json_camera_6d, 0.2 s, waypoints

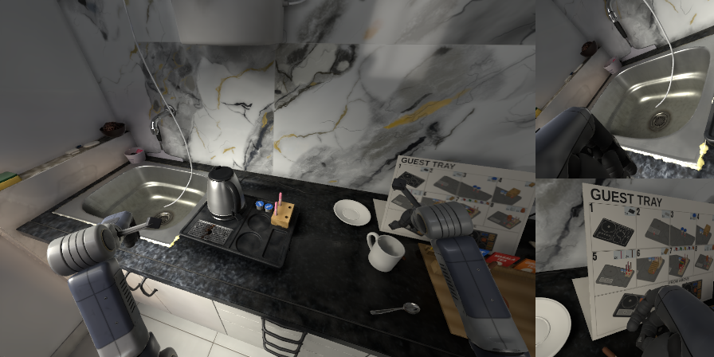R 413 136 599, -13 51 85, 87 -35 34, 18, tips 17 25 106, 17 71 108, 6 43 75, -10 40 66, -22 39 60. L -382 169 548, -12 64 76, 48 71 -52, 0, tips 21 -44 80, 17 -48 125, 6 -44 74, -10 -40 66, -22 -39 60. Base. Camera 1473, 0 -80 -61
{"right": {"position": [0.413, 0.136, 0.599], "rotation": [-0.476, -0.786, 0.394, 0.870, -0.354, 0.344], "gripper": 0.018, "thumb": [0.017, 0.025, 0.106], "index": [0.017, 0.071, 0.108], "middle": [0.006, 0.043, 0.075], "ring": [-0.010, 0.040, 0.066], "little": [-0.022, 0.039, 0.060]}, "left": {"position": [-0.382, 0.169, 0.548], "rotation": [0.869, -0.301, 0.392, 0.479, 0.707, -0.520], "gripper": 0.000, "thumb": [0.021, -0.044, 0.080], "index": [0.017, -0.048, 0.125], "middle": [0.006, -0.044, 0.074], "ring": [-0.010, -0.040, 0.066], "little": [-0.022, -0.039, 0.060]}, "base": [0.000, 0.000, 0.000]}

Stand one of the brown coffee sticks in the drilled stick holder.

{"right": {"position": [0.463, 0.172, 0.601], "rotation": [-0.262, -0.928, 0.264, 0.954, -0.208, 0.217], "gripper": 0.014, "thumb": [0.017, 0.026, 0.106], "index": [0.018, 0.066, 0.107], "middle": [0.006, 0.044, 0.075], "ring": [-0.010, 0.040, 0.065], "little": [-0.021, 0.039, 0.060]}, "left": {"position": [-0.383, 0.170, 0.549], "rotation": [0.868, -0.302, 0.394, 0.481, 0.708, -0.517], "gripper": 0.000, "thumb": [0.021, -0.044, 0.080], "index": [0.017, -0.048, 0.125], "middle": [0.006, -0.044, 0.074], "ring": [-0.010, -0.040, 0.067], "little": [-0.022, -0.039, 0.060]}, "base": [0.000, 0.000, 0.001]}
